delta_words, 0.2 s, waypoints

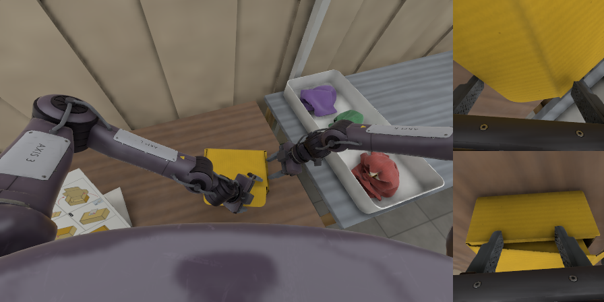R 173 668 311, -53 85 2, -2 1 -100, 64. L 89 659 204, 52 83 21, 46 -48 75, 110. Base. Head 0 60. Camera 1538, 0 86 50, 100 0 0

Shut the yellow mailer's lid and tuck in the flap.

R right 1 down 14 near 1 tipnear 1 tipright 2 open 1 L right 1 up 15 away 22 tipaway 4 close 1 B500500500
